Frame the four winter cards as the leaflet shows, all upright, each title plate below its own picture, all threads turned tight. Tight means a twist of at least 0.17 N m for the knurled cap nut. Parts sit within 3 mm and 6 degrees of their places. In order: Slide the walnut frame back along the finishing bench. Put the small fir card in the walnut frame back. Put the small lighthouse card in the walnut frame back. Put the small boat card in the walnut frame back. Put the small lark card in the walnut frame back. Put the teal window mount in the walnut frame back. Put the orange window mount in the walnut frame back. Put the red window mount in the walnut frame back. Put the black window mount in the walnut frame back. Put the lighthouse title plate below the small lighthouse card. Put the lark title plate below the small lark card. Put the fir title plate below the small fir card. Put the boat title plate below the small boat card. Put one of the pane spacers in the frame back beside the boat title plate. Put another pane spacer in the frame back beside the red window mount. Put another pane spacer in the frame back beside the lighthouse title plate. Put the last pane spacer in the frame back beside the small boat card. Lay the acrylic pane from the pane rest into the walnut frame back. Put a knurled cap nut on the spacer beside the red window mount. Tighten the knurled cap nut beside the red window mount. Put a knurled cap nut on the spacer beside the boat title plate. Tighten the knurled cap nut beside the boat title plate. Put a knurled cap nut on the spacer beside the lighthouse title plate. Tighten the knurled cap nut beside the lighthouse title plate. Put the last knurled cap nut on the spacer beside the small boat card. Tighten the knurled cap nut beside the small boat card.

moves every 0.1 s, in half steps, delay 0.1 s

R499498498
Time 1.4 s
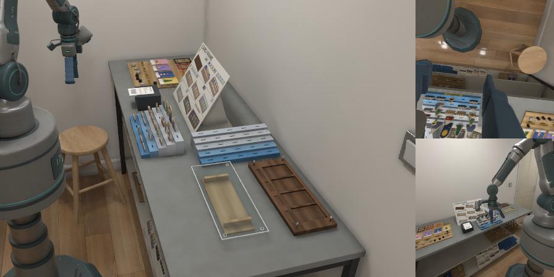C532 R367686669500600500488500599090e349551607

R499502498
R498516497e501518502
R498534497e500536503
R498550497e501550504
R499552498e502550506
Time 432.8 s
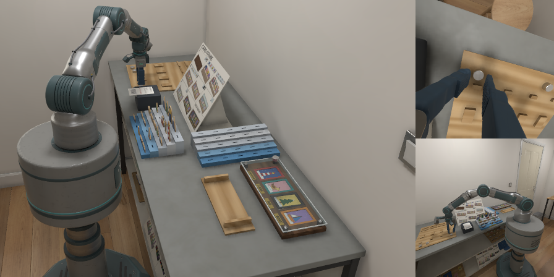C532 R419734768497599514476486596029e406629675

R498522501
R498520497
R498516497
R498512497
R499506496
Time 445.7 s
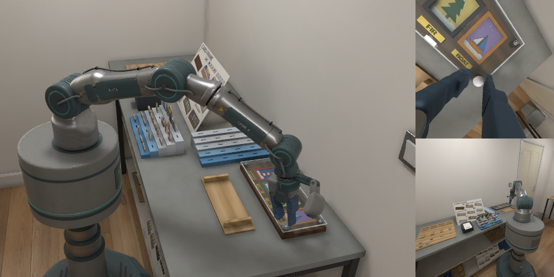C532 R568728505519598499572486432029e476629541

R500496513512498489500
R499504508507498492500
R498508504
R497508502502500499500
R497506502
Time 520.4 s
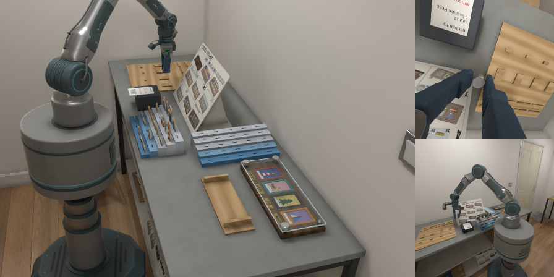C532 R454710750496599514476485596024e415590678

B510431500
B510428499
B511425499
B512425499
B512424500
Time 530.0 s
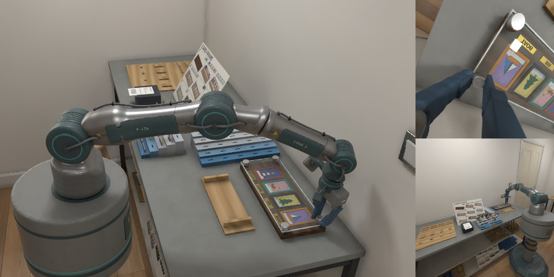C532 R591733516492599513448485584024e505640511

hold
hold
R496498501
R497502502500508500500
R501502504500548500500
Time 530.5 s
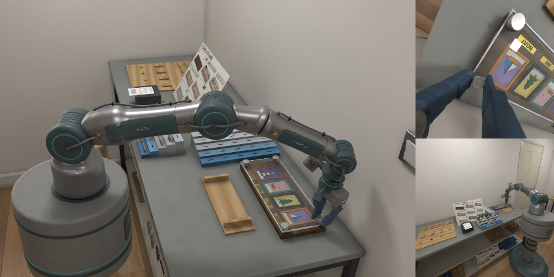C532 R592733516492599513449485585024e505640511

R505502506500586500500
R504502505500572500500
R500502503500532500500
hold
hold
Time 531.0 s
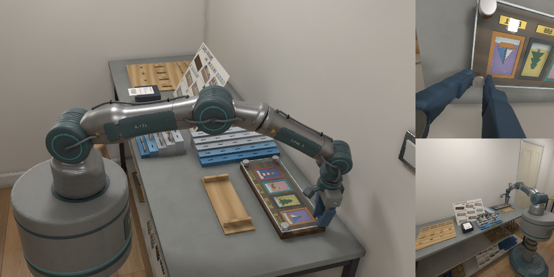C532 R593733516498599515488485598024e504636511

R496502501500500500510
R496502501500500500505
hold
hold
R497496500
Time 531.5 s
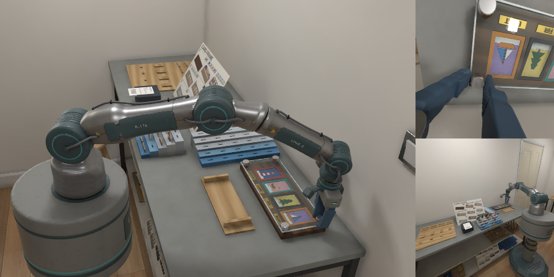C532 R593734517498599515488485598029e504636511

R497486502
R498476504
R501470502499500496500
R504472499500502490500
R509480496503504480500
R511488492503504475500
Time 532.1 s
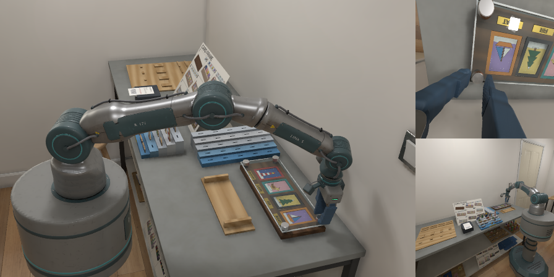C532 R594729517501599515488485598029e503632511

R511494492503504475500
R508496494501504479500
R505502496500502487500
R502506499500500493500
R500508500500500497500
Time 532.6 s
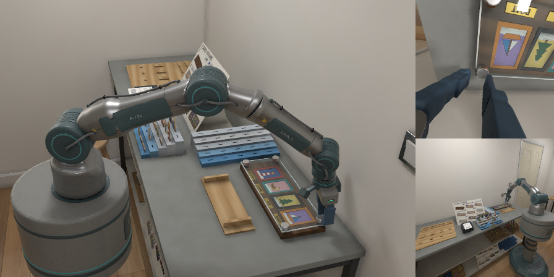C532 R596728515519597517489485598029e499622510

R498508501
hold
hold
R506506498
R512506496
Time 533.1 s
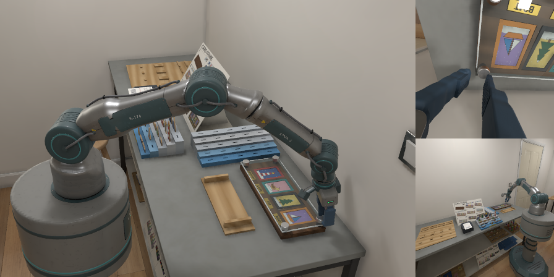C532 R597729515520596517488485598029e499622509

R515508486
R510508480
R496508475
R483508481
R473508491
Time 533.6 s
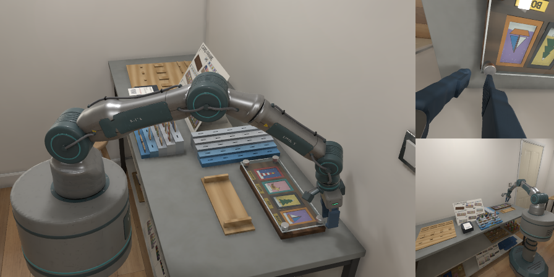C532 R599729512520596517489485598029e500625508

R468508504
R475508517
R485508527
R499508528
R512508526
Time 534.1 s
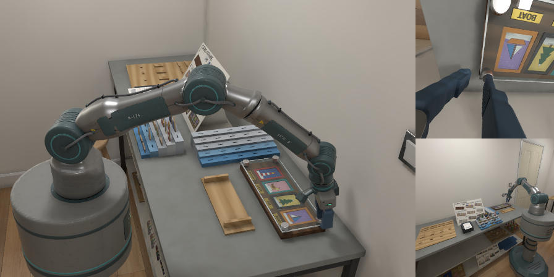C532 R595729512521596517489485598029e498620508

R522508513
R523508497
R518508484
R506508475
R492508473
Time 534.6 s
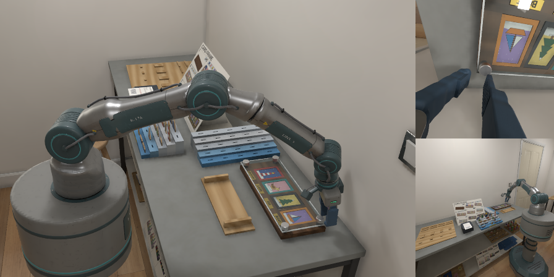C532 R599729514520596517488485598029e501625509

R480508477
R471508492
R468508504
R475508517
R485508527
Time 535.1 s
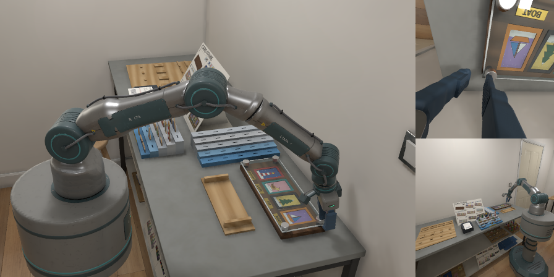C532 R596729511521596517489485598029e499621507

R500508530
R512508526
R523508510
R523508497
R518508484
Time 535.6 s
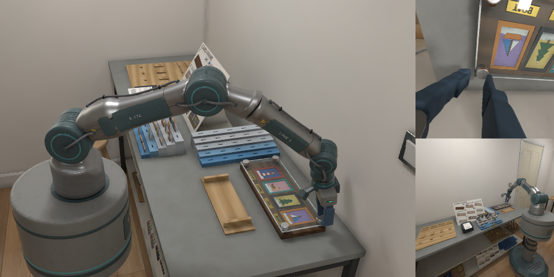C532 R597729515520596517488485598029e500624509

R507508477
R492508473
R480508477
R470508490
R468508504
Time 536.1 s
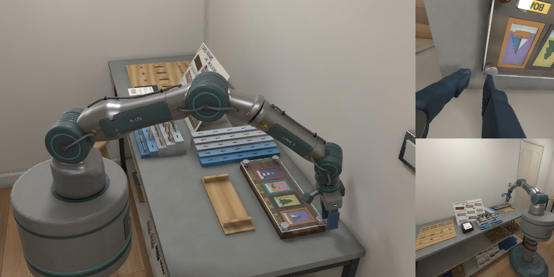C532 R598729511521596517489485598029e500624507

R475508517
R487508525
R500508530
R513508527
R522508513
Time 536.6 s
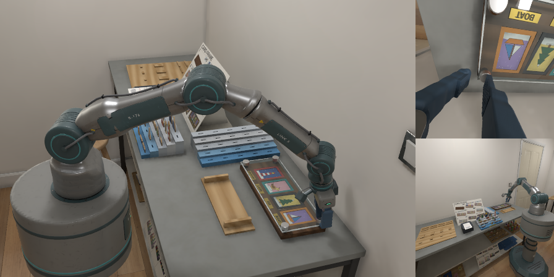C532 R595729514521596517489485598029e499620509

R526508498
R518508484
R506508475
R492508473
R479508479
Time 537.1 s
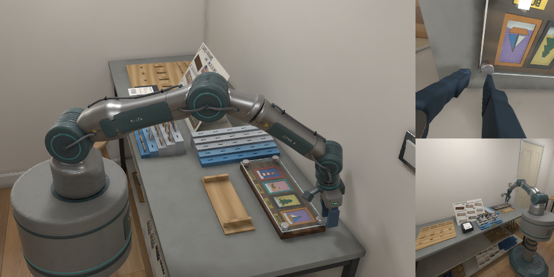C532 R599730512520596517489485598029e501625508

R471508492
R468508504
R475508517
R485508527
R500508530
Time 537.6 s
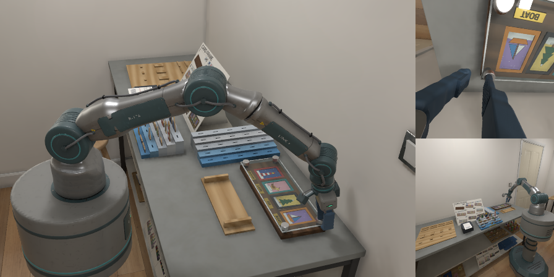C532 R595730511521596517489485598029e499620508

R514508525
R523508510
R523508497
R518508484
R507508477
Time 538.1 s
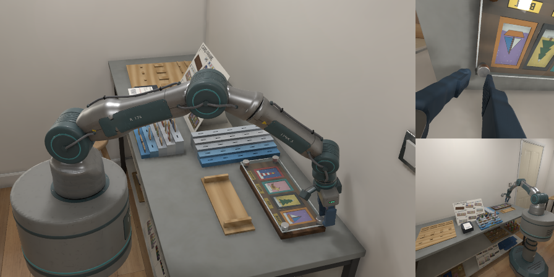C532 R598730515520597517488485598029e500624509

R492508473
R480508477
R472508489
R470508503
R473508518
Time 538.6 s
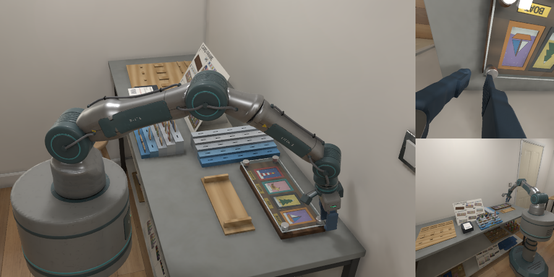C532 R597730510521596517489485598029e500623507

R485508527
R500508530
R514508525
R522508513
R523508497
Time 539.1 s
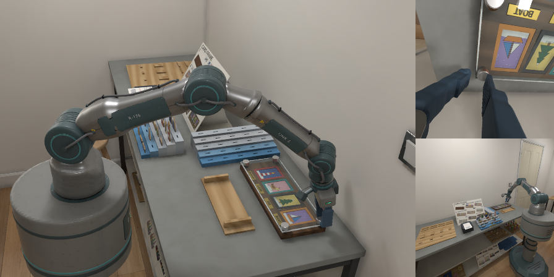C532 R596730515520596517489485598029e499622509

R518508484
R508508474
R492508473
R479508479
R471508492
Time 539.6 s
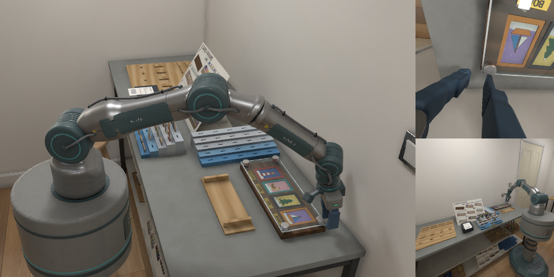C532 R599730512520596517489485598029e501626508

R468508504
R475508517
R485508527
R502508529
R514508525
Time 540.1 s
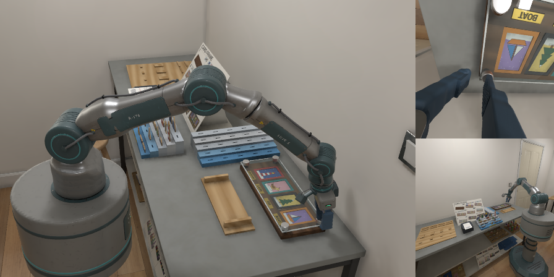C532 R594730512521596517489485598029e499620508

R521508511
R523508497
R519508485
R509508478
R493508478
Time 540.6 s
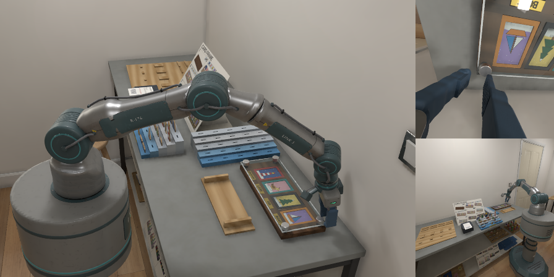C532 R599730514520597517488485598029e501626509

R482508483
R480508490
hold
hold
hold
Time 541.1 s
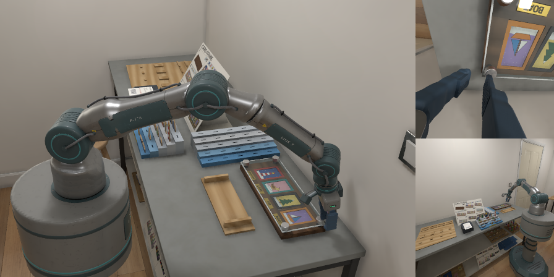C532 R598730511521596517489485598029e500623507

hold
R491498502500500503500
R489490506498498507500
R485492517498496517500
R481494527497496525500
R479500529496496528500
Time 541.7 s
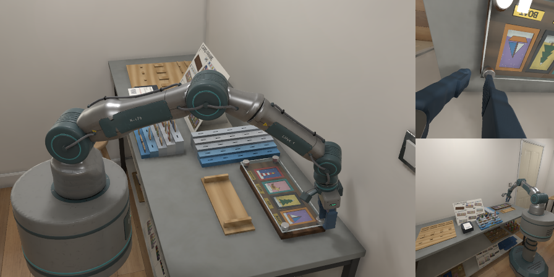C532 R596729512516597517488485598029e500624508

R483500523497496525500
R487510515499498516500
R492518509
R495518504
R498510501500500500500
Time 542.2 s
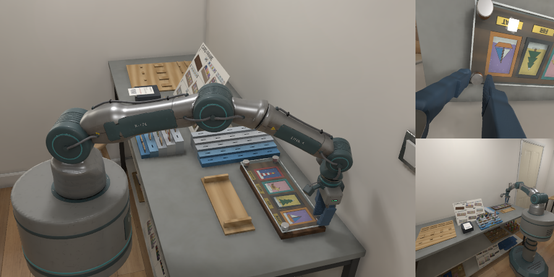C532 R593732517499599515489485598029e504635511

R497504500
hold
R496498501
hold
hold
R492498499500456500500
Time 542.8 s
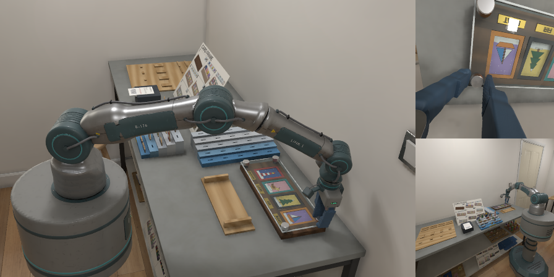C532 R593734517498599515489485598029e504636511

R486498495500412500500
R484498495500388500500
R484496492500388500500
R486496491500388500500
R488498487500386500500
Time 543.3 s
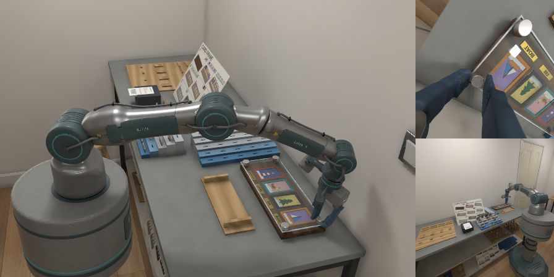C532 R591734516490599511430485569029e506642512

R490498487500386500500
R495498486500388500500
R498500487500388500500
R502504489500396500471
R500502493500432500500
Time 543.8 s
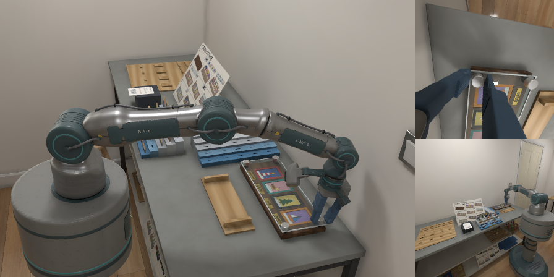C532 R590734512486599498403485479029e507646515

R498500497497472500500
R497500500
hold
hold
R496500501502508499500
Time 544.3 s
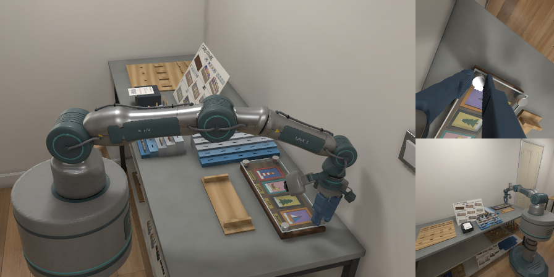C532 R590734511487599492414485451024e507645516

R494500505502544499500
R493502510500586500500
R494502512500610500500
R495502514500614500500
R498502514500614500500
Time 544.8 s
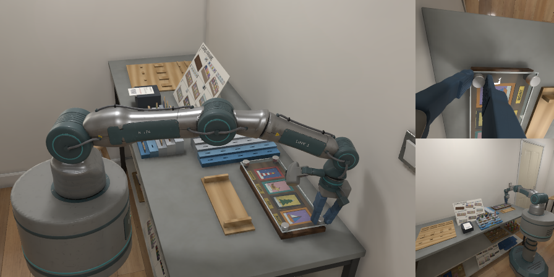C532 R590734513485599500401485505024e507647515

R501502514500616500500
R505502514500616500500
R507502512499616498500
R507502510499616498500
R510502507498610501500
